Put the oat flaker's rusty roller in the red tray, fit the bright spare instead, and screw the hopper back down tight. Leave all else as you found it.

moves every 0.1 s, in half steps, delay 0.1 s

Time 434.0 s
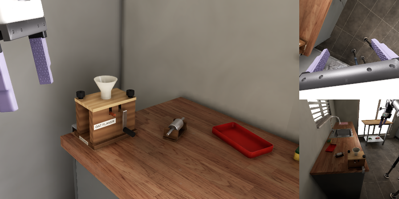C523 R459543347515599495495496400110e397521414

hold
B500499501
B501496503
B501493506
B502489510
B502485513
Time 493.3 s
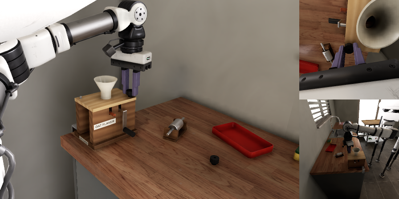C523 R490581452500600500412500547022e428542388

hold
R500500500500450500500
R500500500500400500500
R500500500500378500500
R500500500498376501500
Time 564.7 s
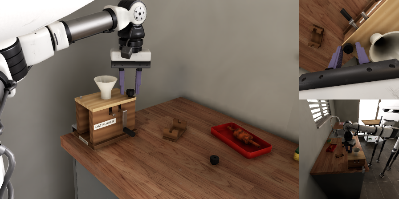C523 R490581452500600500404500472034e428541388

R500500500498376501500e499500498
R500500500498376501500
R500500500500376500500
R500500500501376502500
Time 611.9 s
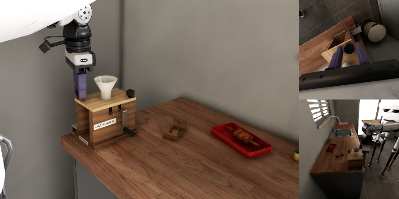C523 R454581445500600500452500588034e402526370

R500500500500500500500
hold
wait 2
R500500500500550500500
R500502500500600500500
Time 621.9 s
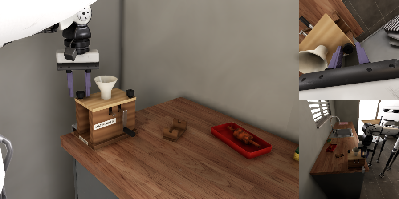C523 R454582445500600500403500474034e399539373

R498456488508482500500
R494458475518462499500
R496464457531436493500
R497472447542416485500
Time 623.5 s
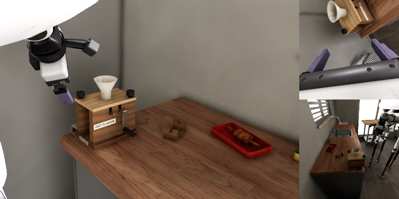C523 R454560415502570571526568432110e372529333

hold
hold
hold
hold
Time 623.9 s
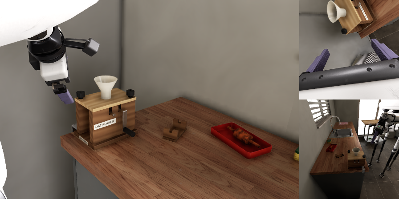C523 R454560415502571571526568432110e372529333

hold
hold
hold
hold
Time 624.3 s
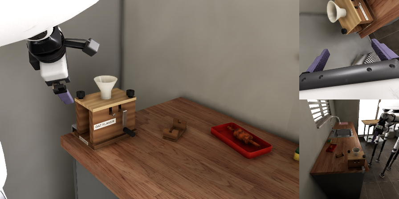C523 R454560415502571571526568432110e372529333

done
